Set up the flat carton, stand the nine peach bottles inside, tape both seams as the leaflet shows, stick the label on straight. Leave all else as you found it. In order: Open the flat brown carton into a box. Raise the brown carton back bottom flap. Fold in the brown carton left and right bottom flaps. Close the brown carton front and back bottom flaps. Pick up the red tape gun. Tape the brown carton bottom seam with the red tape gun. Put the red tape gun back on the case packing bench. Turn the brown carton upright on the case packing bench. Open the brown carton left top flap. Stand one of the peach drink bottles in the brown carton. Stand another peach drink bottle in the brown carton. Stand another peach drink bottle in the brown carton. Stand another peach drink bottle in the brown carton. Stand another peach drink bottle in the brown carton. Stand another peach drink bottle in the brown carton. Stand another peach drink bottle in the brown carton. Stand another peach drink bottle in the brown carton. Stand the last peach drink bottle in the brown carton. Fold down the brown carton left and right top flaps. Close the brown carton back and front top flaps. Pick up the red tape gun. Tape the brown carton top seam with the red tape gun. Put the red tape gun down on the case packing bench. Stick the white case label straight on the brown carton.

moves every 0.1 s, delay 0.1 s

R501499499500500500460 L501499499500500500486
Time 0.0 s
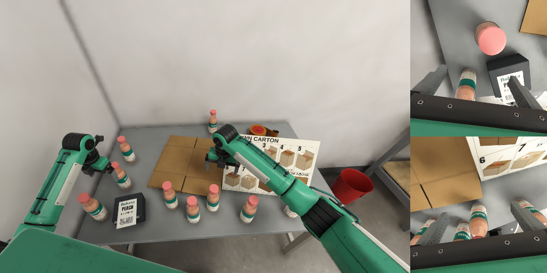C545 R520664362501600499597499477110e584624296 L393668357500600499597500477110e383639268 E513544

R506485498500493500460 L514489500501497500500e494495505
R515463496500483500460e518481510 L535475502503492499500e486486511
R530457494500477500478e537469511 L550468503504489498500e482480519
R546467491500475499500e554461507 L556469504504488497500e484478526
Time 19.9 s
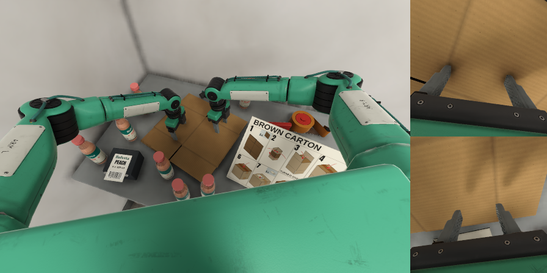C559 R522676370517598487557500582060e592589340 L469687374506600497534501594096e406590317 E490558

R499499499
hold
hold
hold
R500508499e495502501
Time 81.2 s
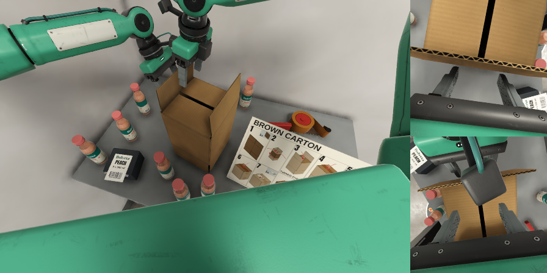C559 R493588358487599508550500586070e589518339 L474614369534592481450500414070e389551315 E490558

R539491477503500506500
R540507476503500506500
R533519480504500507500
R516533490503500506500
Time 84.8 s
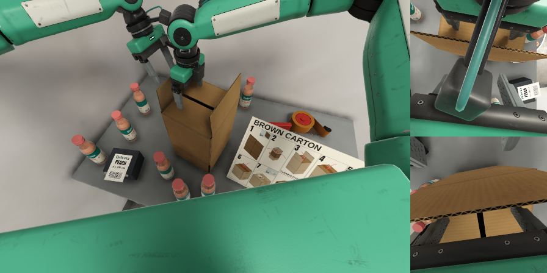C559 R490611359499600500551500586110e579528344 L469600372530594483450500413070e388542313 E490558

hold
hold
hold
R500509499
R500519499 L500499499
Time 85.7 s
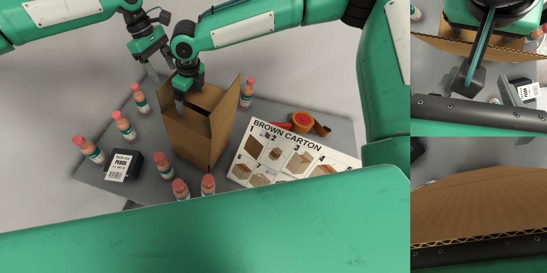C559 R490620359499600500551500586110e577533346 L469600372530594483450500414070e388542314 E490558

R501518499
hold
R501502498500500499500
hold
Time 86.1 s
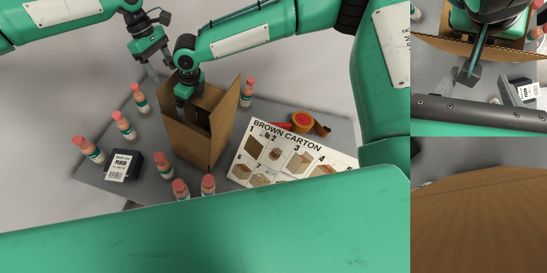C559 R490626359499600500551500586110e576536347 L469600372530594483450500414070e388542314 E490558

hold
R500508498
R500515498
R501516499
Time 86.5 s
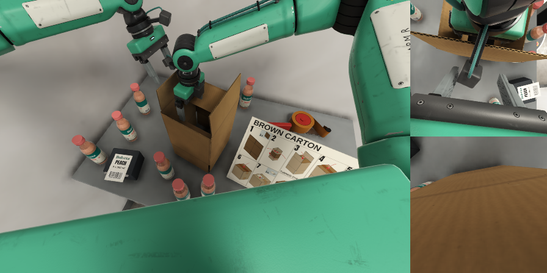C559 R490627359500600500551500586110e575536347 L469600372530594483450500414070e388542314 E490558

R501514499
R501508499
R501503499
hold
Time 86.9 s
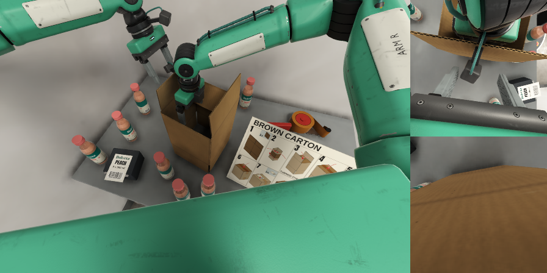C559 R490632359500600500551500586110e575539348 L469600372530594483450500413070e388542314 E490558

hold
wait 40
R501489499
R501476499
R500465499e503483496
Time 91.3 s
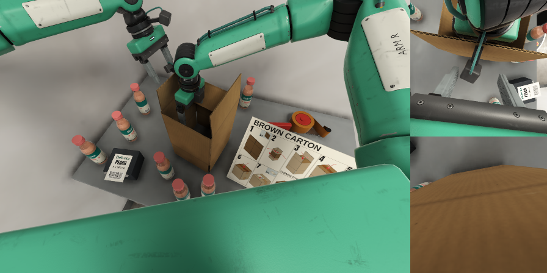C559 R491631359500600500551500586109e575539347 L469600372530594483450500414070e388542314 E490558

R500460498e504480495
R500454498501500502500e509478493
R499450499502500504500e513477491
R500448500503500505500e514478490
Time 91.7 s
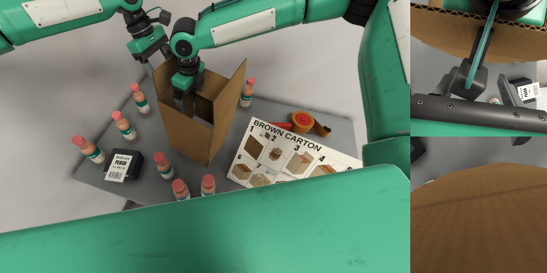C559 R490614359499600501551500586109e579529345 L469600372530594483450500414070e388542313 E490558

R501448500503500505500e514480490
R505450497503500505500e518481489
R512455492503500505500
R525470484503501505500
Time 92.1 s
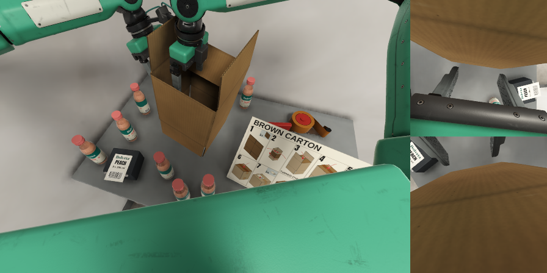C559 R491592359491599505551500586110e586519339 L469600372530594483450500414070e388542313 E490558

R537485477503501504500
R542495475503500504500e549502479
R543498474503500505500e550506476
R543499473502500505500e552511473
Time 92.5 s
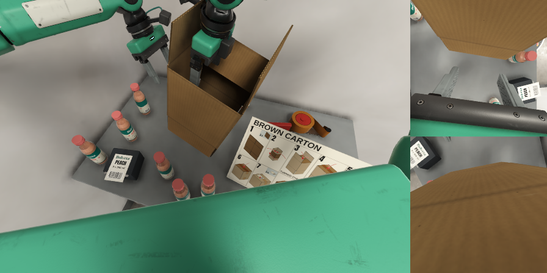C559 R505583350484598511551499586109e605517331 L469600372530594483450500414070e388542314 E490558

R541500474502500504500
R537510477502500504500
R530522482502501504500
R514535491502501504500
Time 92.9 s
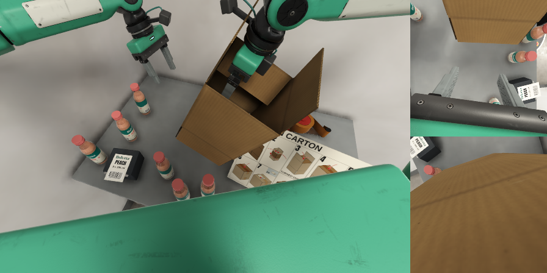C559 R523585340476596515551500586110e627523318 L469600372530594483450500414070e388542314 E490558

R498541499502500504500e503519505
R494528501
hold
hold
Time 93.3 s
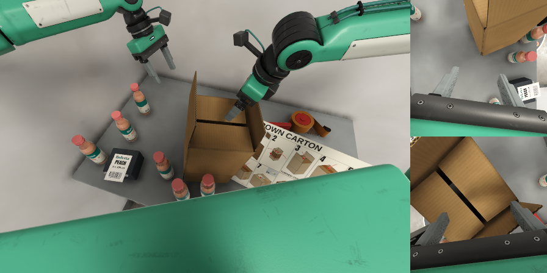C559 R525599338471594519552499586110e632531317 L468600372530594483450500414070e388542314 E490558

R499503499
hold
hold
R491500499498500501460
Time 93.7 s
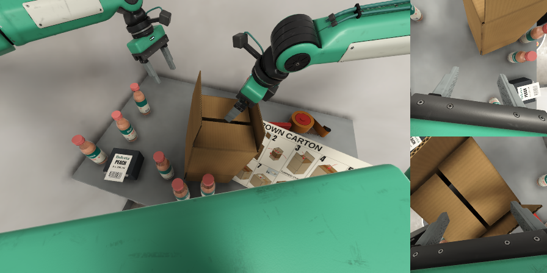C559 R525599339471594519552498586110e632531317 L469600372530594483450500414070e388542314 E490558

R484497499
R482490499
R483481499
R488471499
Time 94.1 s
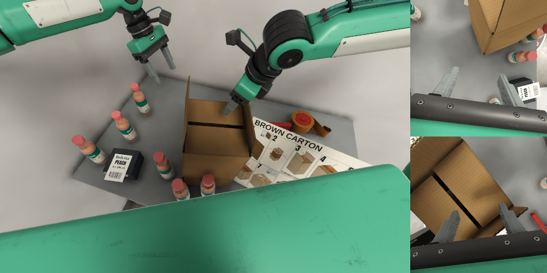C559 R521597339471594518552499586070e628529320 L469600372530594483450500414070e388542314 E490558

R494465498
R501464498e502486492
R505468498e505488490
R504480499
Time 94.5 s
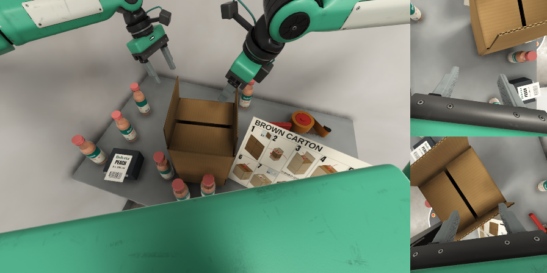C559 R518583339471594518552500586070e626523319 L469600372530594483450500414070e388542314 E490558

hold
hold
hold
hold
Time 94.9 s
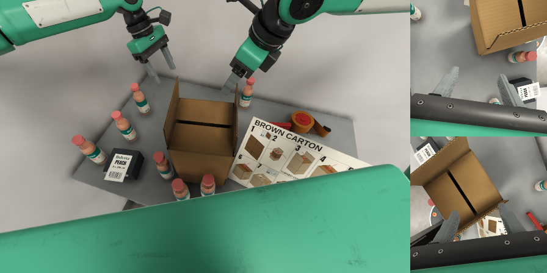C559 R519579339471594517552500586070e627521317 L469600372530594483450500414070e388542314 E490558

hold
R499499497
hold
hold
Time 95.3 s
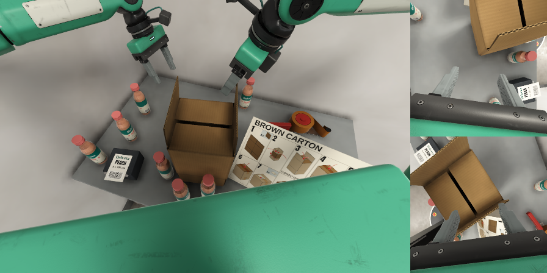C559 R519579338471594517552500586070e627521318 L469600372530594483450500414070e388542314 E490558

hold
R518505487501488500500 L499510481500489501500
R535512476500477499500 L498520464500478501500
R534524474500473500500 L499522457500475500500e468500477
R524535480501474500500 L499521457500476499500e474497479
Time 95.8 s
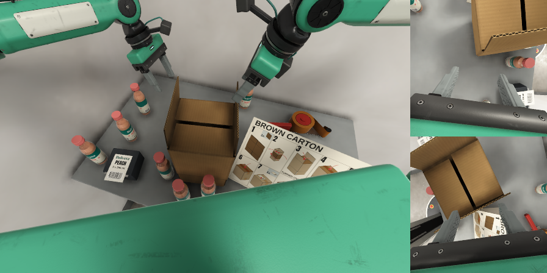C559 R527581333468594512536500593070e636528311 L468605364531594488465500406070e382543309 E490558

R512545490500483500500 L497524458500484499500e477502481
R502550498500493500500 L496522459500492499500e483504485
R499551500 L497509459499497500500
R499546498e496514509 L499494461
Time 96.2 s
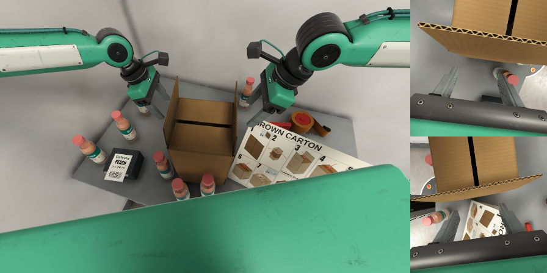C559 R533601329465594504510500599070e642540308 L467615346534594497490501401070e371542301 E490558

R500528497500500500500 L501492474
hold
hold
R500499500
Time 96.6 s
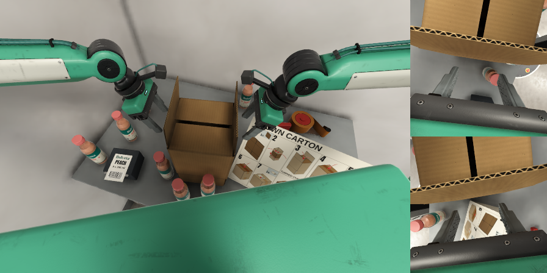C559 R533614329465594503510500600070e642544310 L468613336534594497490500400070e368541298 E490558

hold
hold
R492508501 L502508499
R485517504500500499500 L504516500
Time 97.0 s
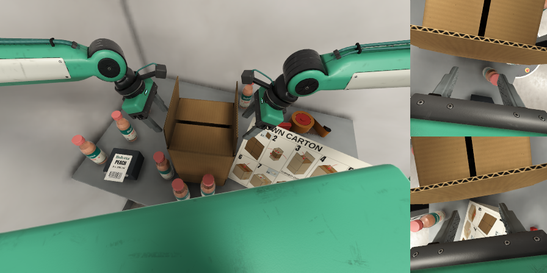C559 R533614329465594503510500599070e642544310 L468614336534594496490500401070e368541298 E490558

R485515503 L506515500
R488507501 L508508499
R492502499 L509502497
R494499498 L507499497
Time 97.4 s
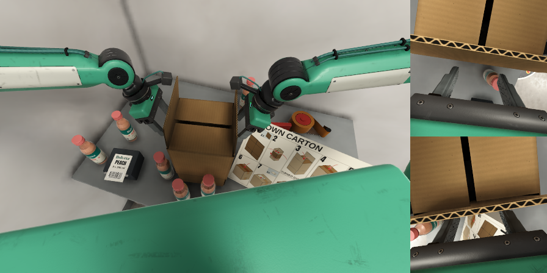C559 R528619330466594503510500599070e636545317 L470619336534594496490500401070e370544300 E490558

hold
hold
R496499500 L503500498
hold
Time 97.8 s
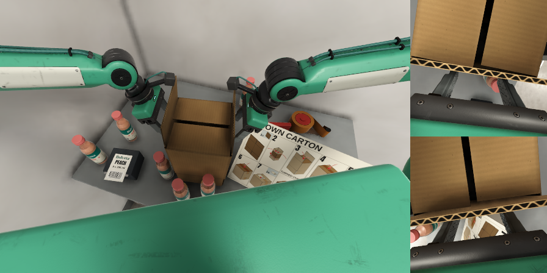C559 R526620330467594503511500599070e634545319 L471619336533594497491500400070e371543301 E490558

hold
R496499499
R495498499 L505498497
R495495499 L505495498
R495491500 L505492498
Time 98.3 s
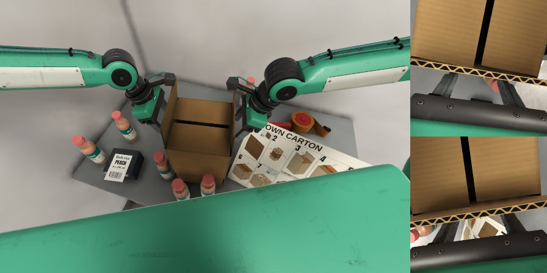C559 R526620330468595503511500599070e634545319 L471619336532595497491500400070e371543302 E490558

R494491502 L504492501
R492494507 L502493505e501499501
R490496516501497502500 L499496510500499498500e501500501
R489497524501494502500 L498499513500496498500e499501500
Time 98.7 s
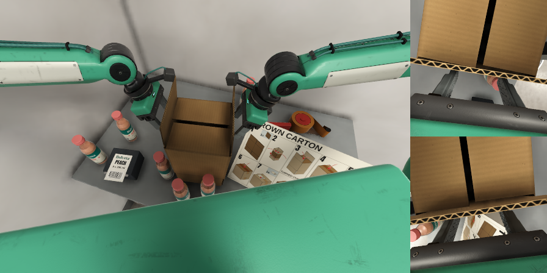C559 R526617332468595503511500599070e633543320 L471617338532595497491500400070e371542301 E490558

R488498531500491502500 L497500513500492498500
R487499535500488502500e483500515 L497499513500489498500
R486499537501486502500e480500517 L497499511500487498500
R486498538501485502500e481503517 L498499509500486498500
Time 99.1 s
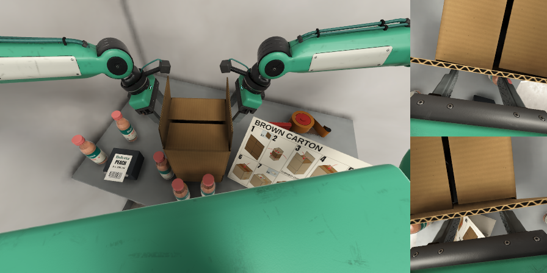C559 R523617345468595499498501600070e628543324 L468617344533595501503500400070e370541300 E490558

R486498535500484502500e478505518 L500498507501486498500
R487498532500485502500 L501498506501486498500
R489499524501489502500 L502498503500488498500
R491499515501493502500 L503499501500491498500
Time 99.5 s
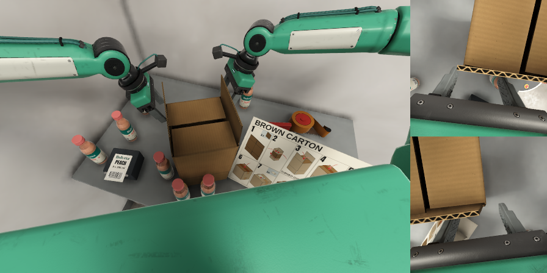C559 R519617359468594491477501597070e620544331 L466617347532594507521500402070e370540299 E490558

R494503505 L503503500501494499500
R496505500500500501500 L503506500
R497505498 L504506500
R497504499 L502504501
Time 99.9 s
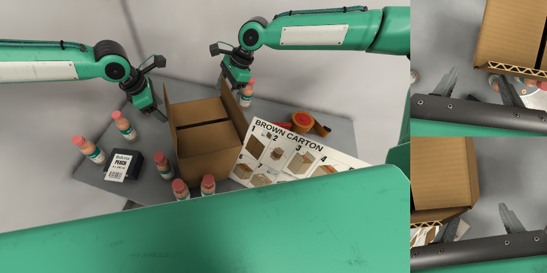C559 R518618366469594489467501594070e617546333 L466618348531594510531500405070e370540299 E490558

R502501500 L498500499
R507495501 L493495497
R511481502e508493494 L489482495500499499500e490492488
R511467503e508487493 L489468495e490486486
